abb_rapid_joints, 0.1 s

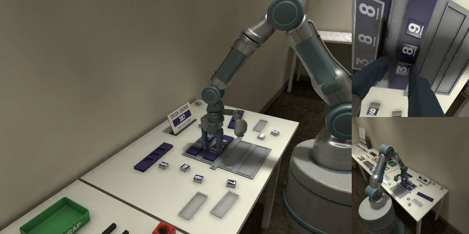R joints -15 30 120 4 38 -82, 439 123 29, -16 0 -99, -99 -7 15, 48. Torso joints 75. Base. Camera -32 1035 678, 54 -72 -44, -80 -60 -1
MoveAbsJ [-15.3,30.4,119.6,4.1,38.4,-82.2], vmax, fine, tool0;
g_MoveTo 48.5;
Set_torso [75.0];
Set_base [0.0,0.0,0.0];

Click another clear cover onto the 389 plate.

MoveAbsJ [-15.3,29.6,119.8,4.0,39.0,-82.2], vmax, fine, tool0;
Set_base [0.1,0.0,0.0];
